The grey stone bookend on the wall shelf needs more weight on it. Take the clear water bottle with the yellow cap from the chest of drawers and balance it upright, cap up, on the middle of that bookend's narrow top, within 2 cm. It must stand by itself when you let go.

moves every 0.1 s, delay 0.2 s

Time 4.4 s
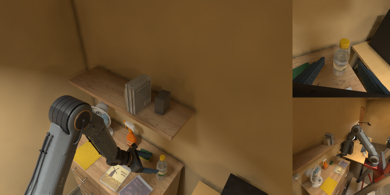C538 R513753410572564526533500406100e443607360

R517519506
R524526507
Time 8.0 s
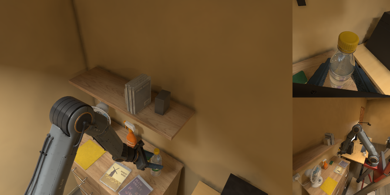C538 R519744407574564520527500404061e441603354

R478452483500503500500
R478452484500503500500
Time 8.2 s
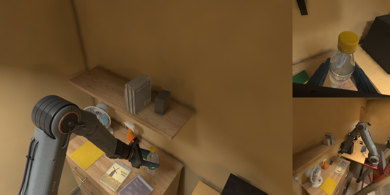C538 R514734404574564519525500403061e434596345

R479450484
R481449485500501500500
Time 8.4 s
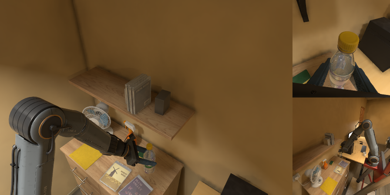C538 R509724400574565517523500403061e427591335

R484449487
R485447489
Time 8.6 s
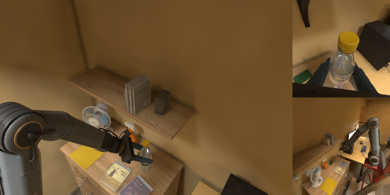C538 R505713397574565517522500402061e419587324

R486447491
R488446493
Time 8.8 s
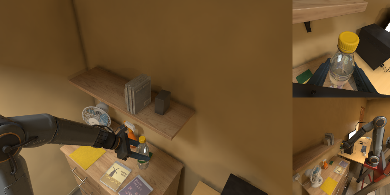C538 R502702395574565517522500402061e413585312

R491445496
R493444499
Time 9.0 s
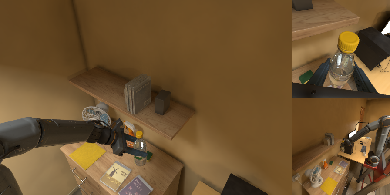C538 R499691393575565517522500402061e408585302

R496444502
R499444504500499500500
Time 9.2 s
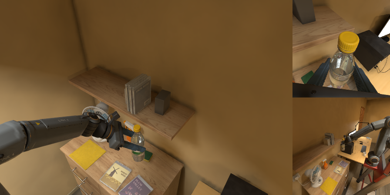C538 R497679393574565517522500402061e405585295

R502444507
R504444510500499499500
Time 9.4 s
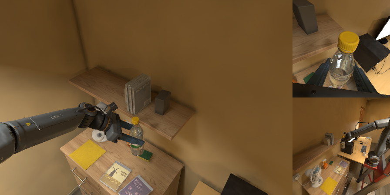C538 R497668393574565517523500403061e403586290

R506446513500498499500
R508446515
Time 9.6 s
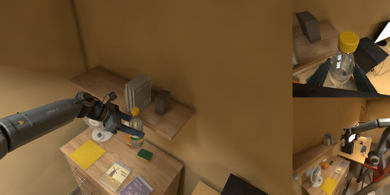C538 R497656395574565517523499403061e402586289

R511449518501498500500
R514451521501497499500
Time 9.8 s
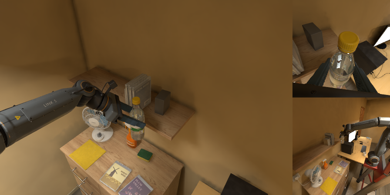C538 R499644398574565518525499403061e402586290

R517453524501497499500
R519456528500497499500
